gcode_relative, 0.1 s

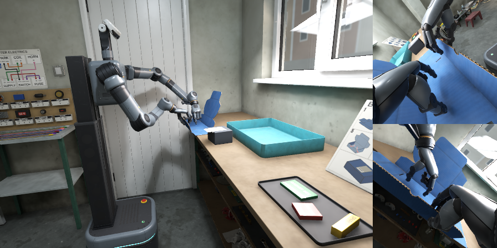R 520 110 854, 29 1 -96, 96 7 29, 22, tips 16 27 124, 25 66 125, 6 66 125, -13 40 67. L 614 203 831, 6 -3 -100, -1 100 -3, 49, tips 17 -2 124, 28 -90 125, 6 -44 75, -13 -40 67. Base. Camera 275 -1329 1192, 16 96 -23, 98 -18 -6

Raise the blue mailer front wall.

T1 G91 G1 X0.0 Y0.0 Z0.0 A0.0 B0.0 C0.0 S13.3
T1 M100 (thumb) 0.0 1.7 0.0
T1 M100 (index) -0.3 -3.6 0.1
T1 M100 (middle) 0.0 -2.8 0.1
